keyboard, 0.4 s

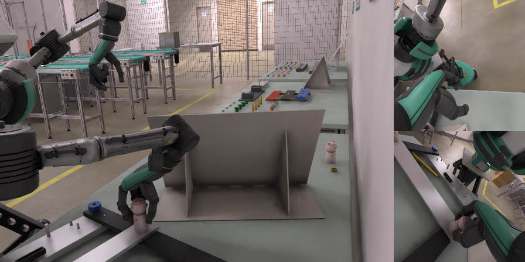R -149 399 687, 0 100 -1, -97 0 25, 23, tips 15 28 123, 23 65 125, 6 66 124, -10 40 63, -21 39 57. L -285 157 1132, 35 94 6, 92 -35 16, 45, tips 15 -16 124, 24 -77 125, 6 -76 125, -10 -40 66, -21 -40 59. Base. Camera 463, -2 29 96, 100 6 0

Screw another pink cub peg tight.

R> r1 e36 x15 thumb 0 -2 3 index 0 0 2 middle 0 0 1 ring 0 0 -5 little 0 1 -3
